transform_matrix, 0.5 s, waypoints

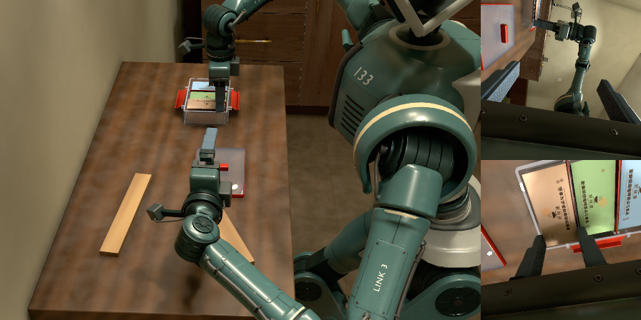R 405 -286 55, -1 0 -100, 6 -100 0, 45. L 379 82 150, 1 -100 1, 1 1 100, 110. Base. Camera 256 1009 849, 6 -80 -60, -100 -9 1
right matrix: 0.998 0.065 -0.006 0.405 0.065 -0.998 -0.005 -0.286 -0.006 0.004 -1.000 0.055; gripper: 0.045
left matrix: 1.000 0.005 0.005 0.379 0.005 0.006 -1.000 0.082 -0.005 1.000 0.006 0.150; gripper: 0.110
base: 0.000 0.000 0.000

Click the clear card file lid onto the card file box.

right matrix: 0.998 0.064 -0.002 0.405 0.064 -0.998 0.004 -0.286 -0.002 -0.004 -1.000 0.055; gripper: 0.060
left matrix: 1.000 0.007 0.003 0.379 0.003 0.014 -1.000 0.082 -0.007 1.000 0.014 0.150
